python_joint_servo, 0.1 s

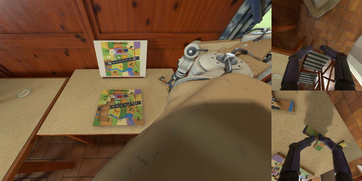R joints 88 113 -111 113 -67 -8 -87, 119 -573 73, 0 -1 -100, -100 7 0, 7, tips 0 -12 146, 0 11 146. L joints 110 65 -118 130 -77 0 124, 279 372 148, 0 0 -100, -87 49 0, 18, tips 0 17 146, 0 -17 146. Torso joints 530. Base. Head -51 52. Camera 63 -59 613, 39 -48 -79, -78 -63 0
right.servo_j([1.528, 1.967, -1.935, 1.976, -1.171, -0.146, -1.527])
right.gripper.move(0.007)
right.move_thumb(0.000, -0.012, 0.146)
right.move_index(0.000, 0.011, 0.146)
left.servo_j([1.922, 1.128, -2.058, 2.267, -1.340, -0.004, 2.159])
left.gripper.move(0.018)
left.move_thumb(0.000, 0.017, 0.146)
left.move_index(0.000, -0.017, 0.146)
torso.move(0.530)
base.move(0.000, 0.000, 0.000)
head.move(-0.890, 0.907)

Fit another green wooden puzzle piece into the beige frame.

right.servo_j([1.537, 1.859, -1.919, 2.133, -1.222, -0.201, -1.249])
right.gripper.move(0.000)
right.move_thumb(0.000, -0.002, 0.141)
right.move_index(0.000, -0.004, 0.139)
left.servo_j([1.922, 1.128, -2.058, 2.266, -1.340, -0.004, 2.158])
head.move(-0.887, 0.907)
